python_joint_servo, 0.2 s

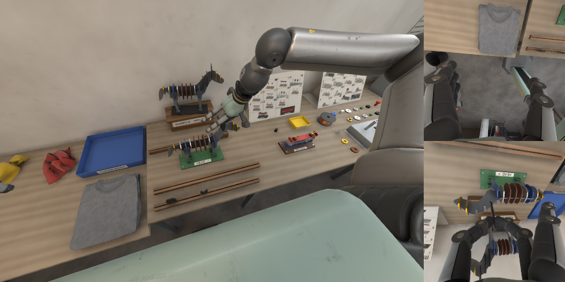R joints 110 54 -101 123 -72 0 62, 514 -190 330, 29 18 -94, -18 98 13, 0, tips 0 -9 144, 23 87 141, 0 7 146, -23 89 140. L joints 14 135 -4 125 -72 42 -146, 340 445 460, 0 0 -100, 0 -100 0, 126, tips 0 76 145, 23 -74 147, 0 -74 147, -23 -74 147. Torso joints 887. Base. Head -16 53. Camera 124 -20 755, 57 -17 -80, -28 -96 0
right.servo_j([1.919, 0.934, -1.758, 2.155, -1.259, 0.004, 1.079])
right.gripper.move(0.000)
right.move_thumb(0.000, -0.009, 0.144)
right.move_index(0.023, 0.087, 0.141)
right.move_middle(0.000, 0.007, 0.146)
right.move_ring(-0.023, 0.089, 0.140)
left.servo_j([0.247, 2.355, -0.075, 2.177, -1.252, 0.738, -2.544])
left.gripper.move(0.126)
left.move_thumb(0.000, 0.076, 0.145)
left.move_index(0.023, -0.074, 0.147)
left.move_middle(0.000, -0.074, 0.147)
left.move_ring(-0.023, -0.074, 0.147)
torso.move(0.887)
base.move(0.000, 0.000, 0.000)
head.move(-0.281, 0.931)

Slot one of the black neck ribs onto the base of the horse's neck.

right.servo_j([1.892, 0.841, -1.761, 2.082, -1.276, -0.053, 1.236])
right.move_thumb(0.000, 0.004, 0.138)
right.move_index(0.023, 0.089, 0.140)
right.move_middle(0.000, -0.013, 0.135)
right.move_ring(-0.023, 0.090, 0.140)
left.servo_j([0.248, 2.356, -0.074, 2.178, -1.252, 0.739, -2.543])
head.move(-0.279, 0.930)
